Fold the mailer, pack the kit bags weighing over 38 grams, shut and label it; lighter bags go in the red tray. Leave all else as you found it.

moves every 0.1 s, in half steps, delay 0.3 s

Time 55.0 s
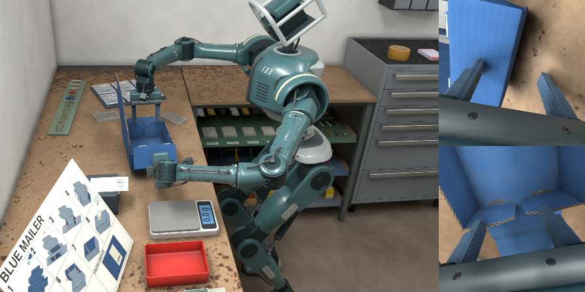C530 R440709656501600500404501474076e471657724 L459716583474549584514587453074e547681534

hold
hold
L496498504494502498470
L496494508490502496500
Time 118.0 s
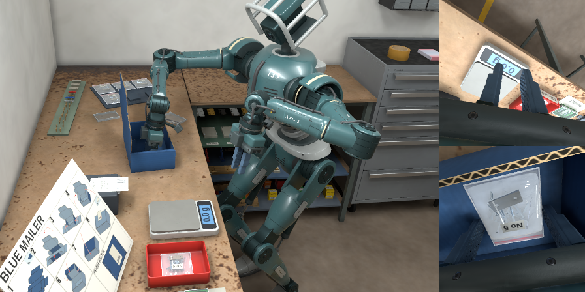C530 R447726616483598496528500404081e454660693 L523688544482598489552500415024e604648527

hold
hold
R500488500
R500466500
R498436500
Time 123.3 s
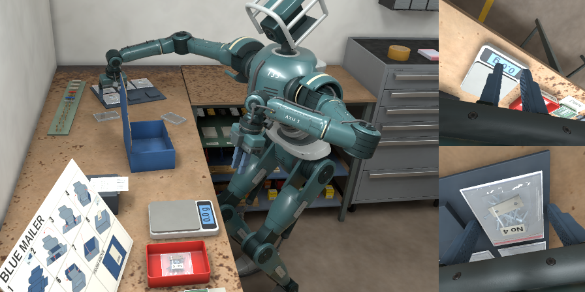C530 R391725738487596523413500451092e468658746 L523688544482598489552500415024e604648527

R500454500
R500412500500500500496
R502392498
R506396492500496500500
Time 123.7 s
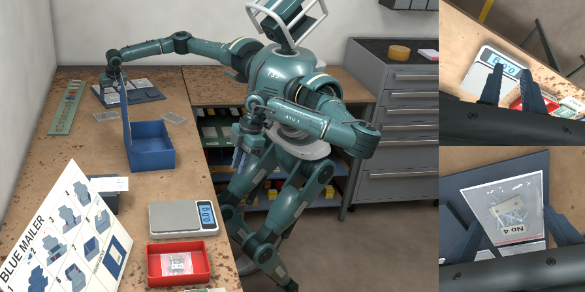C530 R391723738487596523413500451081e469657746 L523688544482598489552500415024e604648527

R515416479500484500500
R530438461500470500500
R545464440500454500500
R557482423500442498500
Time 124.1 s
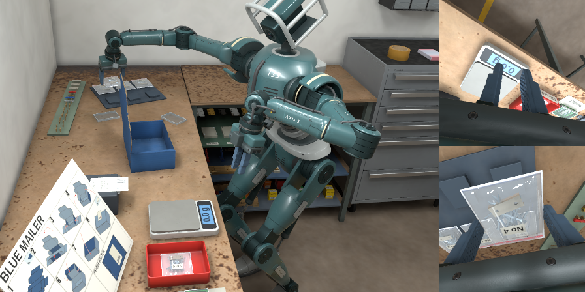C530 R391704738487597522413500450081e470653748 L523688544482598489552500415024e604648527

R564492415500434498500
R568494411500432498500
R568496411500432498500
R568496411500432498500
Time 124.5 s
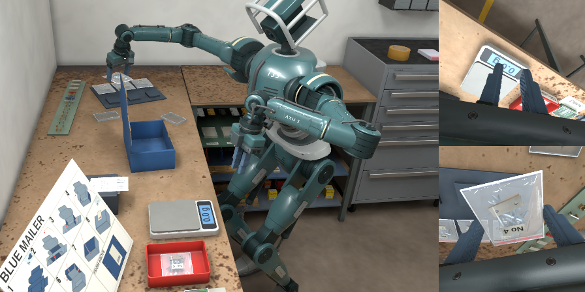C530 R402694723479596516438500421081e475652754 L523688544482598489552500415024e604648527

R570496409498432498500e506494504
R570496409498432498500e502492498
R570496409500432498500e494494494
R572496409500432498500e487494487
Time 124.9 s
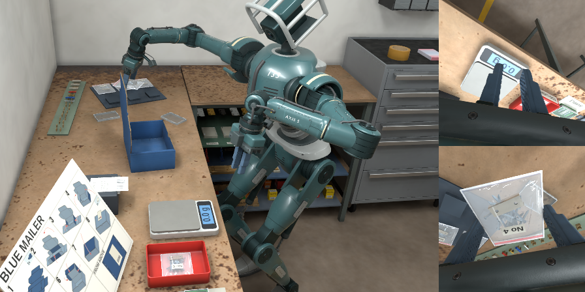C530 R417693704474596505484501401081e479653758 L523688544482598489552500415024e604648527

R572496409500432498500
R572496411500432498500
R572496411500432498500
R572494413500434498500
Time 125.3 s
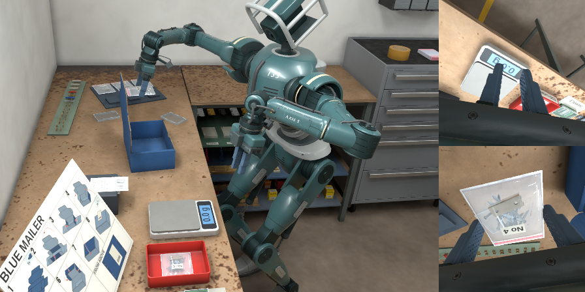C530 R432692685475596491534501406081e477651757 L523688544482598489552500415024e604648527

R572494413500434498500
R568496419498438500500e468486453
R544496450498460500500e481490471
R515498483e493496488
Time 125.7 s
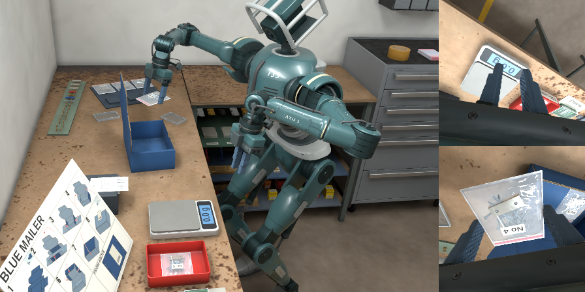C530 R447691666483597481575501434081e471649750 L523688544482598489552500415024e604648527

Re500498498
hold
hold
B500501501
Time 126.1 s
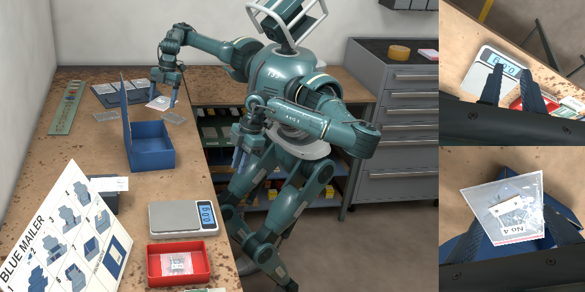C530 R455690657488597477589500455081e467647743 L523688544482598489552500415024e604648527

R498500500500500500500 B502503507
B505509518
R500500498 B509515531
B512521544
B514526554
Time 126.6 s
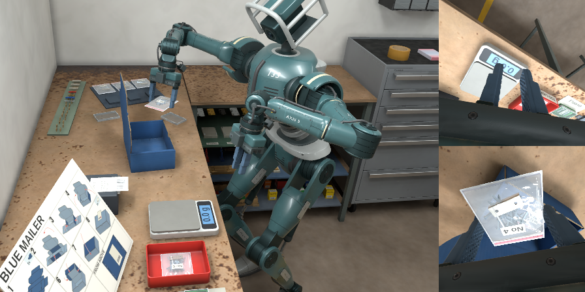C530 R455690656488596477589500455081e466647742 L524688543482598489553500415024e605648527

B516531562
B518534569
B519536573
B519537575
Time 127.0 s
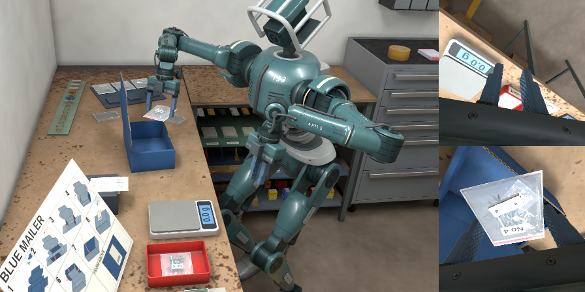C530 R456690632491597475594500466081e458647719 L539688528484598487563500422024e621648522

B518536574
B518535571
B517532565
B515528557
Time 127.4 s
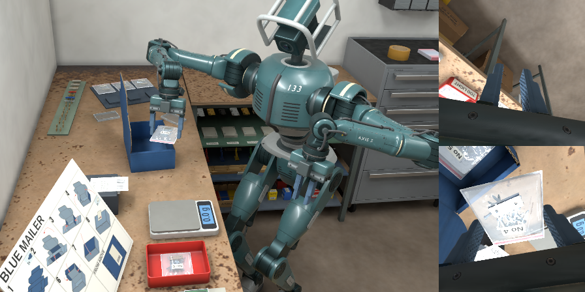C530 R467690590497597474599500487081e449647676 L570688507487598484578500437024e651648519

B512523548
B509517537
B506511524
B503505511
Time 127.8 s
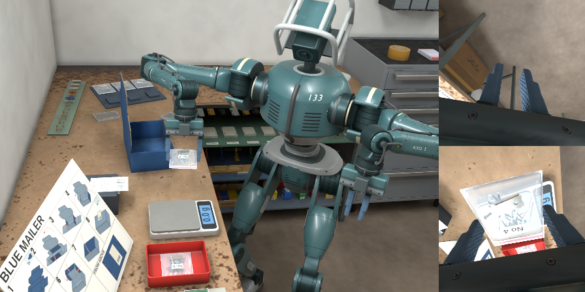C530 R484690555502597474600500507081e450647636 L602688494490598482589500454024e679648521

hold
hold
hold
hold
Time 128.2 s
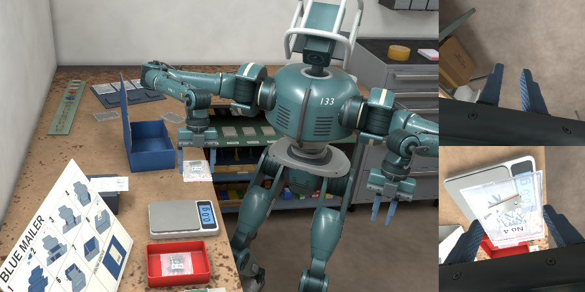C530 R493690543503597474599500515081e453647620 L615688491492598481592500461024e690648524

R473510473500498500500
R448522448
R441532441502496500500
R448538448
